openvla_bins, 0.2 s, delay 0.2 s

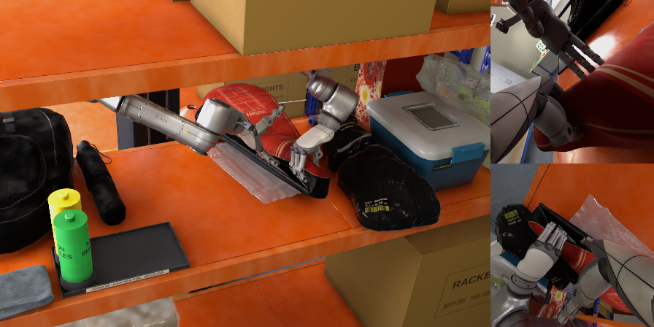R 102 -99 1704, 81 -35 47, 1 80 59, 104, tips 9 -10 133, 29 155 105, 5 165 110, -19 157 105. L 164 31 1729, -2 92 40, 83 -21 51, 21, tips 13 -18 134, 24 -60 134, 7 -50 135, -11 -63 131. Base. Camera 1064, 5 -83 -55

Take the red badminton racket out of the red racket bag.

134 134 137 127 126 130 255 128 128 128 128 128 128 128 128 128 128 128 128 129 126 128 128 128 128 37 128 127 128 128 128 128 128 128 128 128 128 128 128 128 128
